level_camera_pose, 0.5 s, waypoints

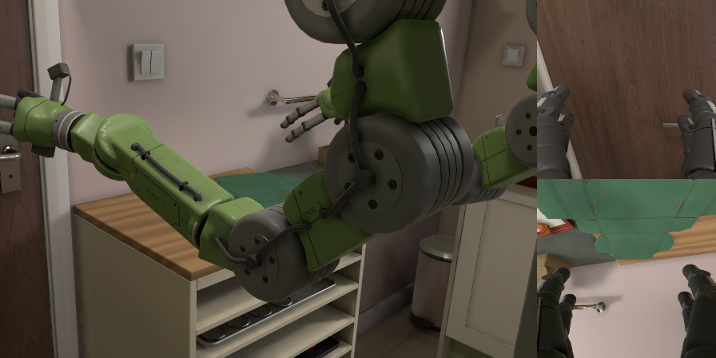R 121 257 1261, -36 68 63, -87 0 -50, 126, tips 18 -74 147, 18 74 147, -18 74 147, -18 -74 147. L -426 158 852, -92 -15 37, 34 19 92, 126, tips 18 74 147, 18 -74 147, -18 -74 147, -18 74 147. Base. Camera 1327, 1 29 96, 100 -5 0
R530564565464568563413500450126t500500500i500500500m500500500r500500500 L393540463408485537534519592126t500500500i500500500m500500500r500500500 B500500500

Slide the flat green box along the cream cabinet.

L397540478435475572570515569126
